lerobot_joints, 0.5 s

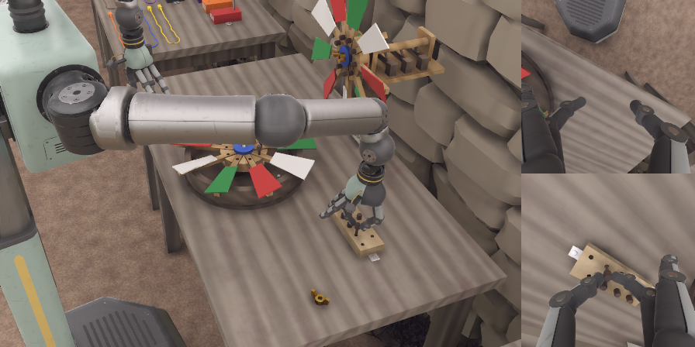R joints 97 40 -124 61 -66 22 -6, 622 -406 70, -3 6 -100, -49 87 7, 9, tips 0 -15 144, 23 84 143, 0 12 146, -23 81 144. L joints 114 74 -119 135 -78 1 74, 362 321 142, 1 -6 -100, -24 97 -6, 65, tips 0 42 145, 23 -103 129, 0 -41 146, -23 -102 129. Torso joints 747. Base. Camera -103 -1148 1049, 40 66 -63, 86 -51 1
{"right_j1.pos": 96.7, "right_j2.pos": 39.7, "right_j3.pos": -124.1, "right_j4.pos": 60.6, "right_j5.pos": -65.9, "right_j6.pos": 22.4, "right_j7.pos": -6.1, "right_grip.pos": 7, "right_thumb_x.pos": 0.0, "right_thumb_y.pos": -14.8, "right_thumb_z.pos": 144.5, "right_index_x.pos": 23.0, "right_index_y.pos": 84.0, "right_index_z.pos": 143.1, "right_middle_x.pos": 0.0, "right_middle_y.pos": 11.8, "right_middle_z.pos": 146.1, "right_ring_x.pos": -23.0, "right_ring_y.pos": 80.8, "right_ring_z.pos": 144.2, "left_j1.pos": 114.1, "left_j2.pos": 74.2, "left_j3.pos": -119.4, "left_j4.pos": 135.4, "left_j5.pos": -77.8, "left_j6.pos": 1.5, "left_j7.pos": 73.5, "left_grip.pos": 52, "left_thumb_x.pos": 0.0, "left_thumb_y.pos": 42.2, "left_thumb_z.pos": 144.8, "left_index_x.pos": 23.0, "left_index_y.pos": -102.8, "left_index_z.pos": 129.0, "left_middle_x.pos": 0.0, "left_middle_y.pos": -40.7, "left_middle_z.pos": 146.5, "left_ring_x.pos": -23.0, "left_ring_y.pos": -102.3, "left_ring_z.pos": 129.2, "t1.pos": 746.6, "forward.pos": 0.0, "left.pos": 0.0, "turn_left.pos": 0.0}

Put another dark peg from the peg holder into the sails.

{"right_j1.pos": 101.5, "right_j2.pos": 37.2, "right_j3.pos": -117.2, "right_j4.pos": 75.4, "right_j5.pos": -72.2, "right_j6.pos": 17.4, "right_j7.pos": 7.1, "right_grip.pos": 0, "right_thumb_x.pos": 0.0, "right_thumb_y.pos": -7.0, "right_thumb_z.pos": 141.6, "right_index_x.pos": 23.0, "right_index_y.pos": 88.9, "right_index_z.pos": 139.4, "right_middle_x.pos": 0.0, "right_middle_y.pos": -0.2, "right_middle_z.pos": 141.1, "right_ring_x.pos": -23.0, "right_ring_y.pos": 80.3, "right_ring_z.pos": 144.4, "left_j1.pos": 114.1, "left_j2.pos": 74.2, "left_j3.pos": -119.4, "left_j4.pos": 135.4, "left_j5.pos": -77.8, "left_j6.pos": 1.5, "left_j7.pos": 73.6, "left_grip.pos": 52, "left_thumb_x.pos": 0.0, "left_thumb_y.pos": 41.7, "left_thumb_z.pos": 144.7, "left_index_x.pos": 23.0, "left_index_y.pos": -102.8, "left_index_z.pos": 129.1, "left_middle_x.pos": 0.0, "left_middle_y.pos": -41.0, "left_middle_z.pos": 146.5, "left_ring_x.pos": -23.0, "left_ring_y.pos": -102.0, "left_ring_z.pos": 129.7, "t1.pos": 746.5, "forward.pos": 0.0, "left.pos": 0.1, "turn_left.pos": 0.0}
